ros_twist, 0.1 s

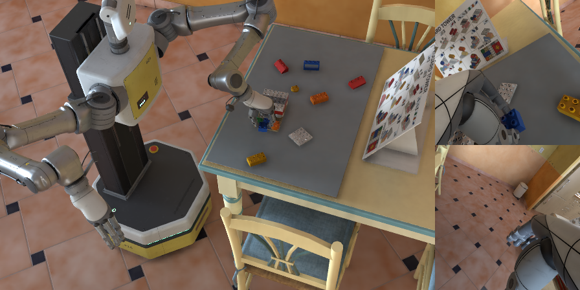R 371 -622 284, 0 0 -100, 90 -43 0, 104, tips 9 -10 133, 25 112 135, 7 113 135, -11 113 131. L 579 38 90, 2 1 -100, -95 -30 -2, 14, tips 15 -30 134, 16 -71 135, 7 -49 67, -11 -46 60. Base. Camera 1069 -1174 1608, -31 55 -78, 91 41 -7

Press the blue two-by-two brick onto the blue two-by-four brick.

right_twist: {linear: {x: 0.000, y: 0.000, z: 0.000}, angular: {x: 0.00, y: 0.00, z: 0.00}}
right_gripper: {position: 0.104}
right_thumb: {thumb_x: 0.000, thumb_y: 0.000, thumb_z: 0.000}
right_index: {index_x: 0.000, index_y: 0.000, index_z: 0.000}
right_middle: {middle_x: 0.000, middle_y: 0.000, middle_z: 0.000}
right_ring: {ring_x: 0.000, ring_y: 0.000, ring_z: 0.000}
left_twist: {linear: {x: -0.025, y: 0.193, z: 0.043}, angular: {x: 0.01, y: -0.05, z: -0.32}}
left_gripper: {position: 0.000}
left_thumb: {thumb_x: 0.000, thumb_y: 0.000, thumb_z: 0.000}
left_index: {index_x: 0.000, index_y: 0.000, index_z: 0.000}
left_middle: {middle_x: 0.000, middle_y: 0.000, middle_z: 0.000}
left_ring: {ring_x: 0.000, ring_y: 0.000, ring_z: 0.000}
cmd_vel: {linear: {x: 0.000, y: 0.000}, angular: {z: 0.00}}
